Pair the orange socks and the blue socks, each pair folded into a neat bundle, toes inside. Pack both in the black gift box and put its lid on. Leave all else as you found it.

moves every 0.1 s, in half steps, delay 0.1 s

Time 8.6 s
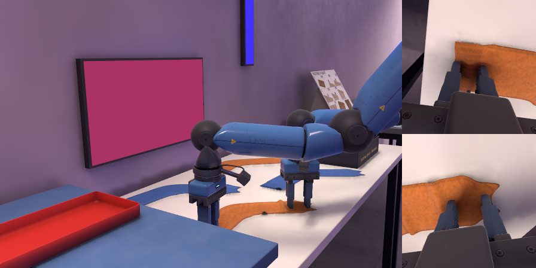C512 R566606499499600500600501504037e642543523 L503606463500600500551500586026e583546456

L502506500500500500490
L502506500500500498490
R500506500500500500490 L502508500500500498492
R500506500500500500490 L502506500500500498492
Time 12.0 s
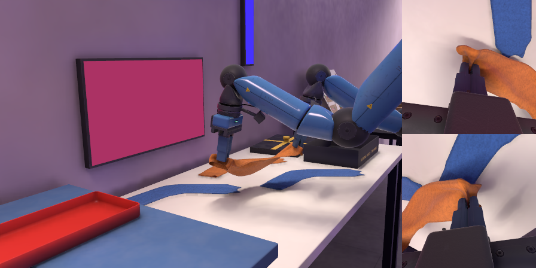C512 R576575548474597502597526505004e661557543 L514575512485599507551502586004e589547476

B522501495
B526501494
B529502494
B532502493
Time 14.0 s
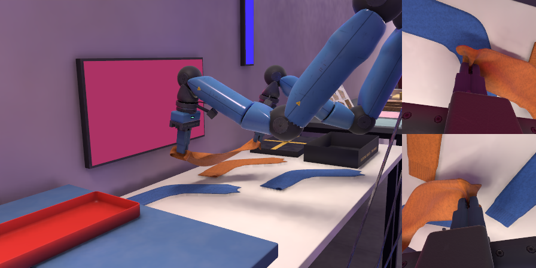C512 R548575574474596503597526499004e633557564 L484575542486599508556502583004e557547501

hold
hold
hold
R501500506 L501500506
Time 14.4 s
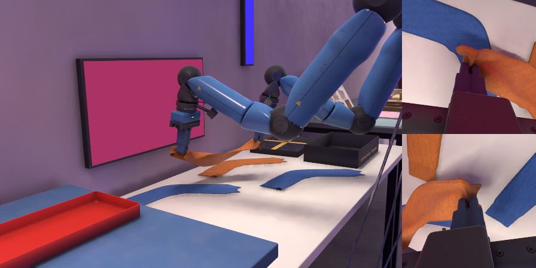C512 R548575574474596503596526499004e633557564 L484575541486599508556502583004e557547501

R506500542502498498500 L509500538500498498500
R513500582503496494500 L518500575500496498500
R515500601503496494500 L521500592500496498500
R517500603503498494500 L523500594501496496500
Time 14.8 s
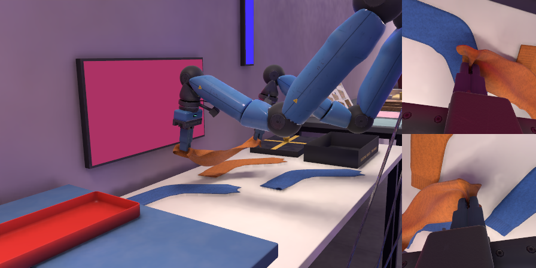C512 R550575585476597504597524502004e633556567 L487575552487599507554501584004e557545505

R517500601503498493500 L521500592501496496500
R516500599505496493500 L522500590503496496500
R516500599505496495500 L522500590503496496500
R516500599505496495500 L522500590
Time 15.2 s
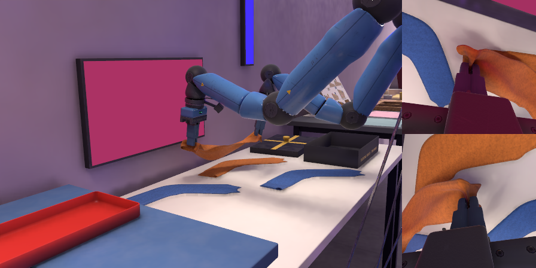C512 R554576608481598505598519505004e631554576 L492576572490599508551499586004e556539516

R515500601505496495500 L521500592500496498500
R517500601503498494500 L521502592501496496500
R521508596503498493500 L524508588501496496500
R521518581502496490500 L527518574501496496500
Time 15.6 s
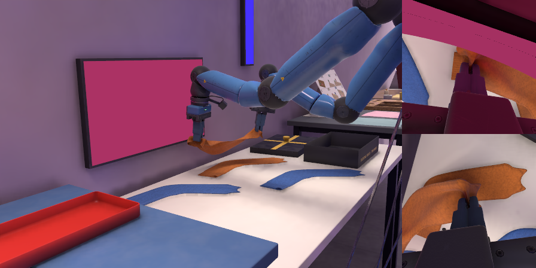C512 R557576630485599507599515507004e628551585 L496576592492599507549498587004e554529528

R526540535497498485500 L529540530497498493500
R529562487491500482500 L530562483493500493500
R527568462491500484500 L528570461493500493500
R524562460494500491500 L524564460493500493500
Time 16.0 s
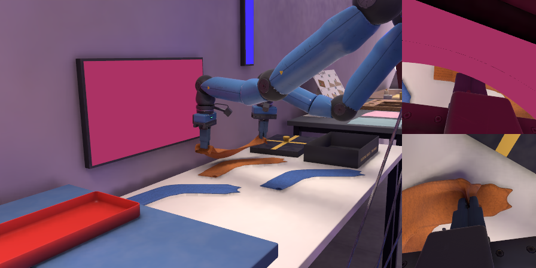C512 R563587635496600502600504509004e628549589 L503587597497600503548499588004e555523533

R521556465497500495500 L521554465
R520550471498500498500 L520548471496500497500
R517542477 L517542477
R512536482 L512536482
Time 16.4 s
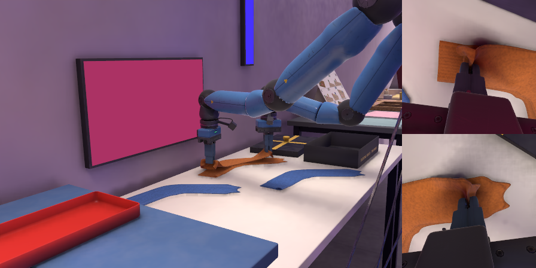C512 R568599628500600500600500509004e633553584 L507599589500600500548500588004e558531529

R509530487 L507530487
R506522491 L506524491
R503512494 L503514494
R500504498
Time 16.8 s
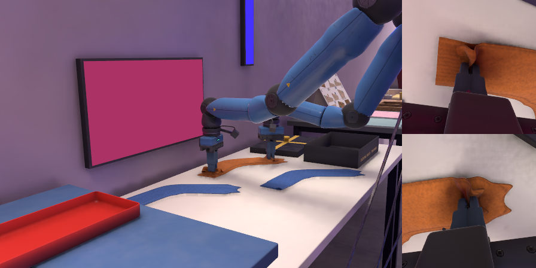C512 R569605625499600500600501508004e636555582 L509605587500600500548500588004e560534527

hold
hold
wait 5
R512498500500500502540 L496498489504500499540
R522496502499502506500 L492496480507500497540
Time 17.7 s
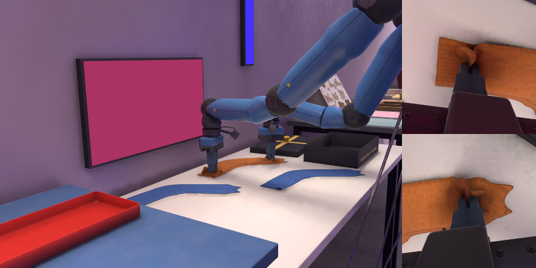C512 R569605625499600500600501508004e636555582 L509605587500600500548500588004e560534526

R524498503499502508500 L490498478507502497540
R520500500499502508500 L491500482507502497540
R512508500 L496508489505502497534
R504514501 L496512497
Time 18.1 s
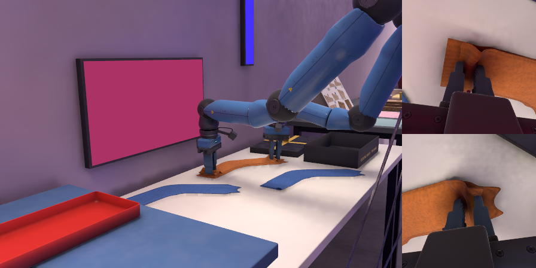C512 R574604625494600499600506507024e641558580 L507605583502600505549495587025e560538521

R500510500 L498510500
R500504500
hold
hold
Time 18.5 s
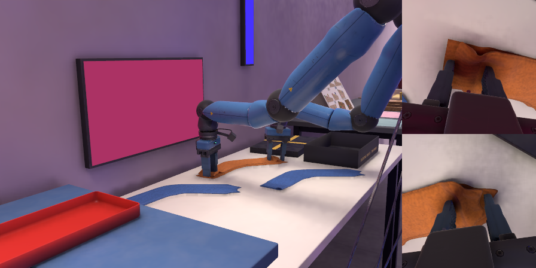C512 R574606625493600499600507507044e642558580 L507606582503600506549494587044e559538521

hold
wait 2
R492506500500500500490 L503508507500500500490
R482508499500500500490 L508508514500500500490
R476508497500500500490 L512508521500500500490
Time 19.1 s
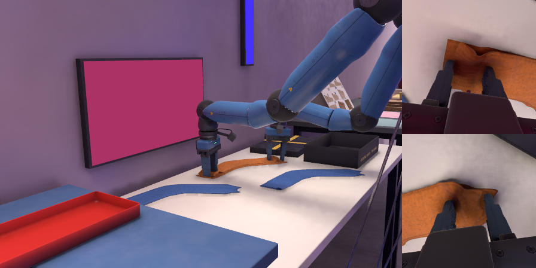C512 R574606625494600499600506507044e642558580 L507606583502600505549494587045e559537522

R476508497 L512508523
R484506499500500500490 L509508516
R492506500500500500490 L505508505500500498490
R496506499500500502490 L502508500500500498490
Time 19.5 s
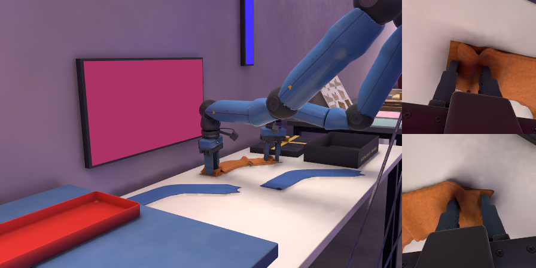C512 R570606625494600499600506507035e639556581 L509606586502600505549494587034e560536524

R498506500500500502490 L502508500500500498490
R500506500500500500490 L502508500500500500490
R500506500500500500490 L500508500500500500490
R500506500500500500490 L502508500500500498490
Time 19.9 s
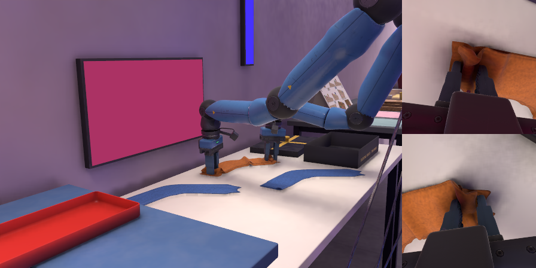C512 R569606625493600499600507507025e639556581 L509606586502600505549494587025e560536524

R500506500500500498490 L502508500500500498490
R500506500500500498492 L500508500500500500492
R502506500500500500492 L500508500498500500492
R502506500500500500492
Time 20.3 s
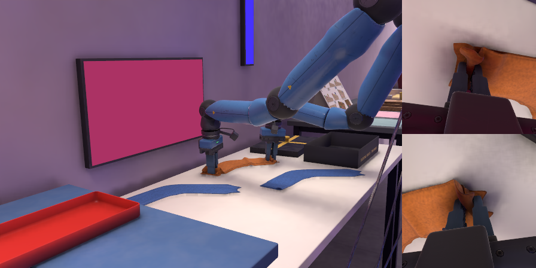C512 R569606625493600500600507507015e639556581 L509606587502600506549494587009e560536524

hold
R500506500500500498495
hold
hold
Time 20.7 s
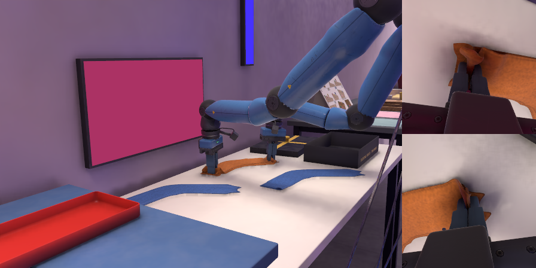C512 R569606625493600500600507507006e639557581 L509606587503600505549494587009e559535524

hold
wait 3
R489488496499498494500 L500504498507500495500
R477470492500494488500 L500498498514500492500
R464454487501492486500 L500496498514500490500
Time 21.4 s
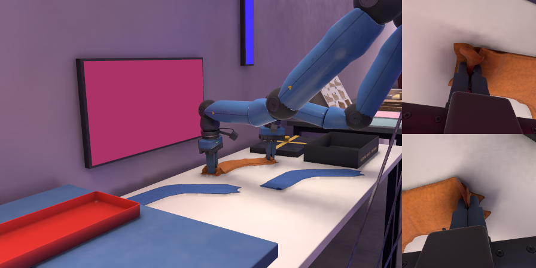C512 R568604624496600500600504508006e638556581 L509606587505600509549490587009e559536523

R456444484503490484500 L502492498514500490500
R449446480505486485500 L500488500516500493500
R443456479507484487500 L500490500516500493500
R435470476506482489500 L502494500
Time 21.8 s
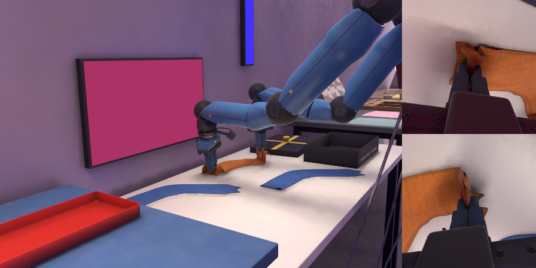C512 R558593621507600502598493517006e625550584 L509604586511597520548478585008e559539519

R432482475506480491500
R432500475508480491500 L500500500
R433514475510482492500
R439524476511482494500
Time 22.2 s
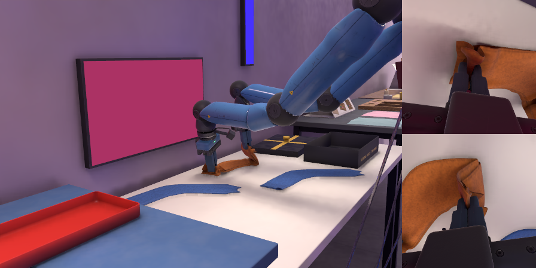C512 R543591616514599509594483530006e611540583 L509603586512597522548475584008e559540518

R447526480510484500500
R454528483511488508500
R460530486511492516500
R468528488511494518500
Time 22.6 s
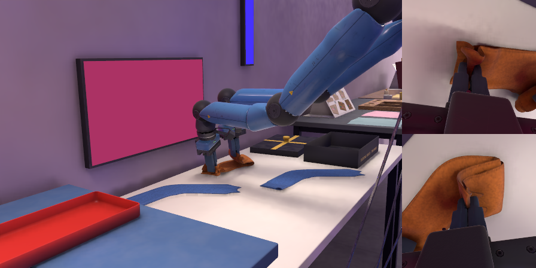C512 R531597612511598519591482538006e601531580 L509603586512597522548475584008e559540518

R475524491509496516500
R487514495506498509500
R496504497
hold
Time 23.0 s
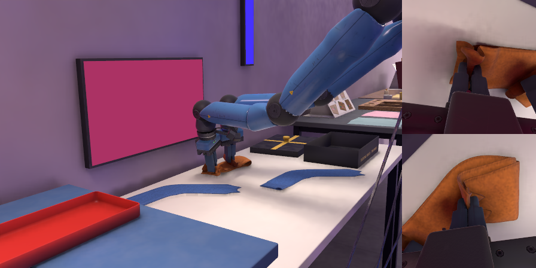C512 R527601610502597525591488539006e602534577 L509603586512597522548475584008e559540518

hold
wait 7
R502498500500498500539
hold
hold
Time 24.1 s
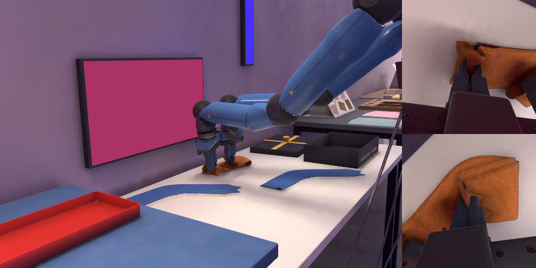C512 R527601610502597525591488540006e603534577 L509603586512597522548475584008e559540518

hold
hold
hold
hold
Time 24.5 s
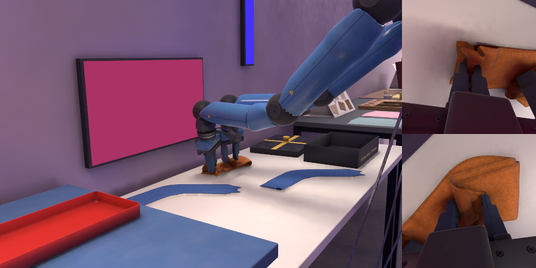C512 R527601610502597525591488540044e603534577 L509603586512597522548475584008e559540518

hold
R498496498498500502500
R494478497485500501500
R494460497471500501500 L502496502
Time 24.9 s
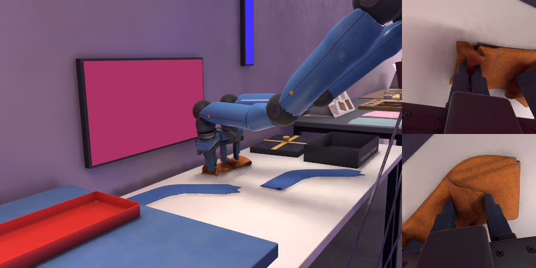C512 R527600610501597523591489541045e603534577 L509603586512597522548475584008e559540518

R497452504467498502500 L510482510488504508500
R506458513469494502500 L517466517475508516500
R524464535482482501500 L522460523470510517500
R542470555494472501500 L525460527470510517500
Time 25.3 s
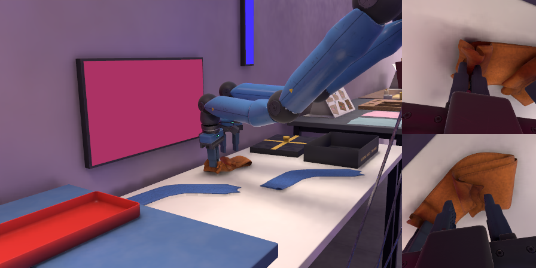C512 R527591612500600501589500545045e602531583 L511599589505599510552489584008e561538522

R553478565498466500500 L530458534474516518500
R558482572500464498500 L537456540479522516500
R559482574500466498500 L544462547483528513500
R559484574500466500500 L549472554485530513500
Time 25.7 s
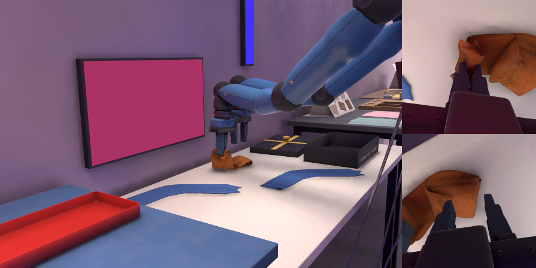C512 R539586626500600499575500566045e609535590 L519590597493599492564511576008e565532532

R557484574500466500500 L552490557491530517500
R559484574500466500500 L551508554498530520500
R559482574500466500500 L547522552502528521500
R557482574502464498500 L542530547504526521500
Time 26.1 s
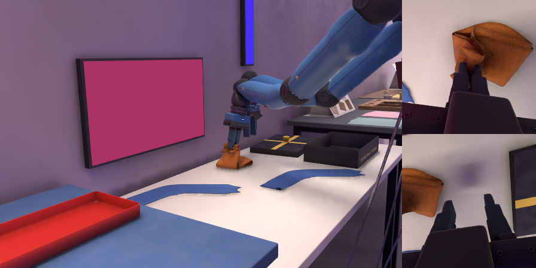C512 R552582643499600499555501583045e616538597 L530589609477597491577524559008e573528540

R557482574502464498500 L535532539507520518500
R552484567500470500500 L529534532508514514500
R531490539500482500500 L523532527508510512500
L519526520508508510500
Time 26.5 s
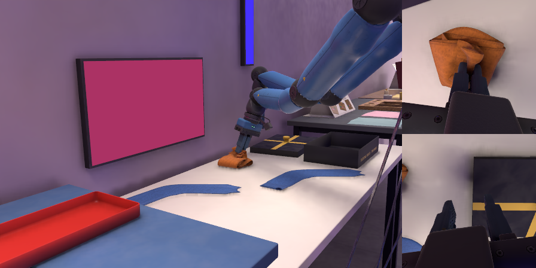C512 R564579658499600499534501594045e621537604 L537596617464593499581531550008e581530542

L510514510
hold
hold
R500500500
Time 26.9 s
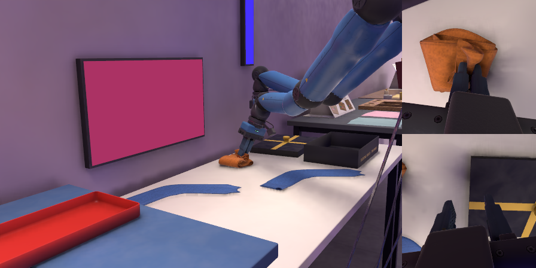C512 R564579658500600499533501595045e621537605 L539599619461592503581532549008e584531542

hold
hold
R500500500500500500540 L500498500500500500537
R500500500500500500540
R500498500500500500540
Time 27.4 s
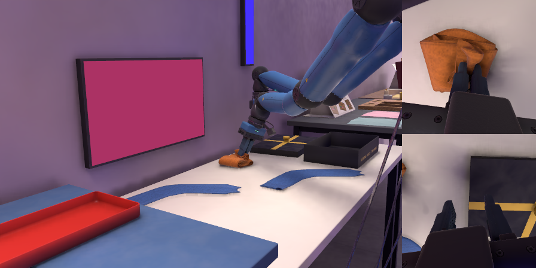C512 R564579658500600499533501594045e621537605 L539599619462592503581532549008e584531542

R500498500500500500540
R500498498500500500540
R500500498500500500527
L500500498
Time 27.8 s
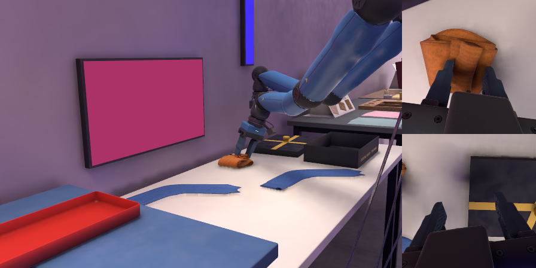C512 R564579658500600499533501594081e621537605 L539599619462592503581532549045e584531542

hold
hold
hold
hold
L500484500500502492500
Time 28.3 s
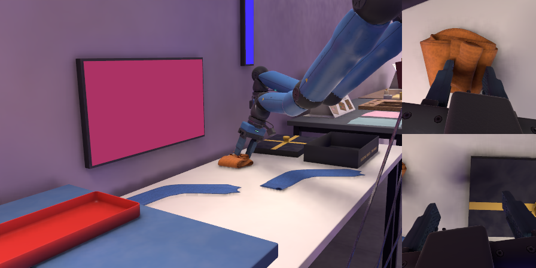C512 R564579658500600499533501594094e621537605 L539599619462592503581532549045e584531542

L500462500496502479500
L496450497493502470500
L493450493494502468500
R490502486500490500500 L474456475497496473500
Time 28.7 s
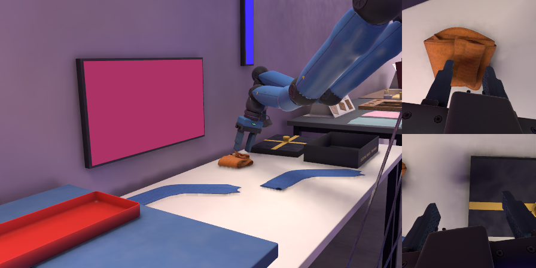C512 R564579658500600499533501594094e621537605 L539592619474597500585523547045e580528543

R479504461500476500500 L448462453501484484500
R470506445500468500500 L432470438502478490500
R468506441500466500500 L427474433501476492500
R468504443500466500500 L428480431501476492500
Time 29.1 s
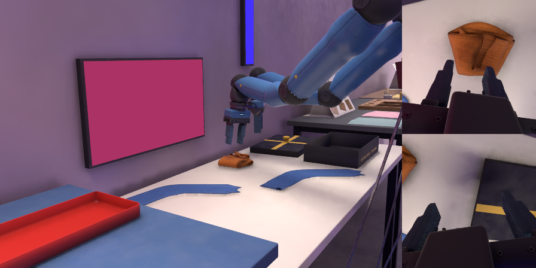C512 R560580651500600499518501598094e620538601 L529584610488599499583510555045e571528539

R470506445500466500500 L427480433501478492500
R470508445500464500500 L427480435501478492500
R468508443500464500500 L427480435503476494500
R468506443500466500500 L427480433503476494500
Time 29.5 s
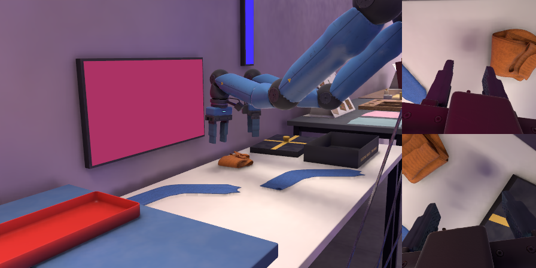C512 R553582639501600499491501600094e617540595 L513579596495600499573505568045e562530532

R470506443500466500500 L429482434501478492500
R470506445500466502500 L448484451501484494500
R468508445500466502500 L477492479500492498500
R477506459500474500500 L496498497
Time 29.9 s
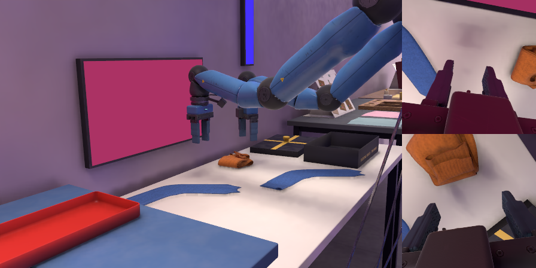C512 R546583626500600500466500594094e614540590 L498576583500600500561500579045e553529526

hold
R500498498
hold
hold
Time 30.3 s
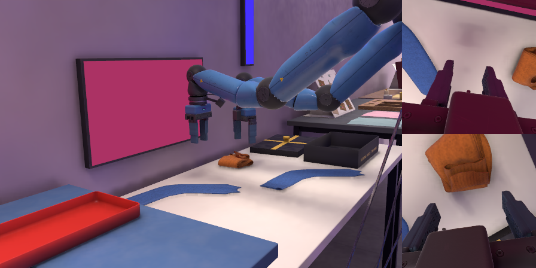C512 R543584621501600500455500589094e613540587 L497575582500600500560500580045e553529526

R484514489
R458538474
R451552468
R462558474
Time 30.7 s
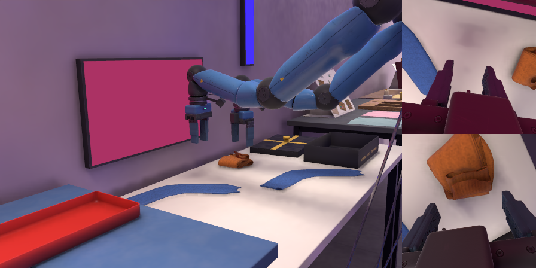C512 R538588619501600500455500589094e610538586 L498575582500600500560500580045e553529526

R477558483
R491554492
R498546498
R500538500
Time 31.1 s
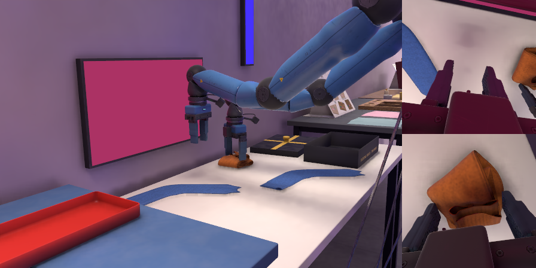C512 R533601615501600500455501589094e606534585 L497576582500600500560500580045e553529526

R500524500
hold
hold
hold
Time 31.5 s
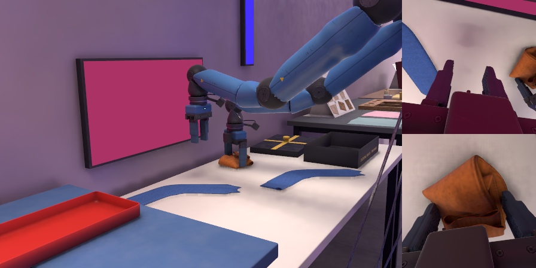C512 R533605615500600499455501589094e605533586 L498575582500600500560500580045e553529526

hold
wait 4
R500506502502500500490
R502506502502500500490
R502506500502500500490
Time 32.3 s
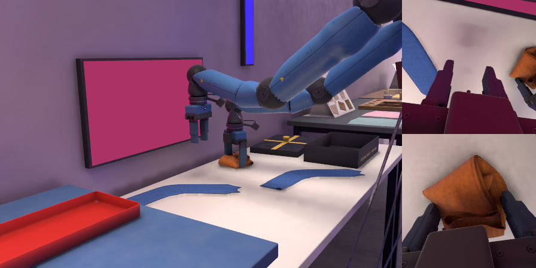C512 R532605615500600499455501589094e605533586 L498575582500600500560500580045e553529526

hold
R502506502502500500490
R502506502502502500490
R502506502502502498490
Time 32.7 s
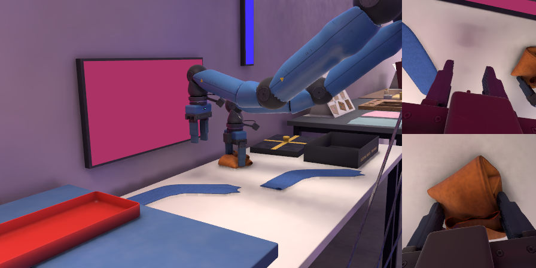C512 R532605614500600499455501589080e605534586 L498575582500600500560500580045e553529526

R502506502502500498490
R502506502502500500490
R502506502502500500490
R502506502502500498490
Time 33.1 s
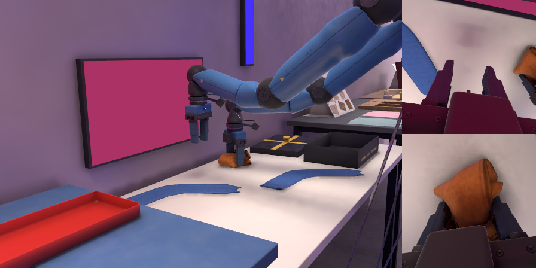C512 R532605614500600499455501589061e605533586 L498575582500600500560500580045e553529526

R502506502502500498490
R502506502502500500490
R502506502502500500490
R504506501502500498490
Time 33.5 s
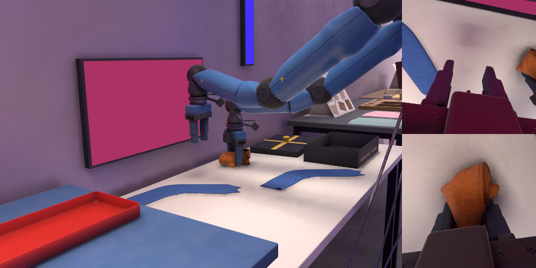C512 R532605615500600499455501589042e605533586 L498575582500600500560500580045e553529526

R504506501502500498490
R502504502500500500490
R502504502500500500490
R502504502502502498490
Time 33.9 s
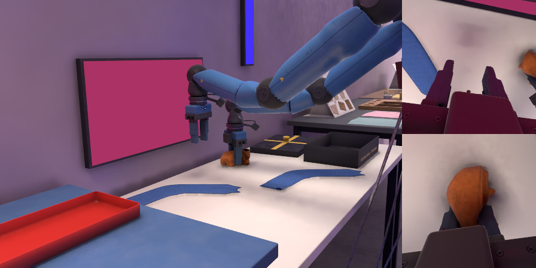C512 R532605614500600499455501589026e605534586 L498575582500600500560500580045e553529526

R502504500502502498490
R502504500500500500490
R502504500500500500490
R502502500500500498490
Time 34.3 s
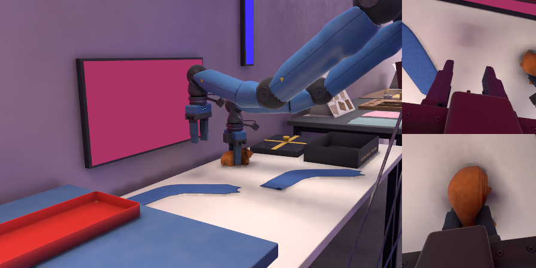C512 R532605615500600499455501589021e605534586 L498575582500600500560500580045e553529526

R504482501500500498490
R507458503
R513434505
R521416506502500502500
